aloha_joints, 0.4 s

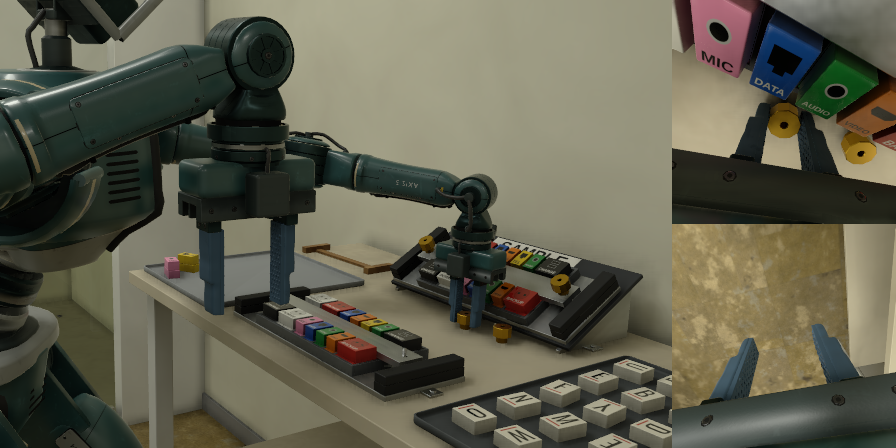R joints 118 87 -94 118 -77 110 -92, 329 -400 228, 1 0 -100, 82 57 0, 54. L joints 79 20 -83 43 -99 86 71, 623 220 20, -2 1 -100, 74 -67 -2, 29. Torso joints 318. Base. Camera 410 -1107 435, -1 98 -19, 100 1 3
[1.381, 0.348, -1.448, 0.749, -1.735, 1.496, 1.236, 0.26, 2.058, 1.516, -1.642, 2.058, -1.348, 1.917, -1.598, 0.49, 0.318, 0.000, 0.000, 0.000]

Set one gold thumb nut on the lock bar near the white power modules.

[1.456, 0.374, -1.433, 0.804, -1.715, 1.582, 1.261, 0.16, 2.058, 1.516, -1.642, 2.058, -1.348, 1.917, -1.598, 0.49, 0.318, 0.000, 0.000, 0.000]
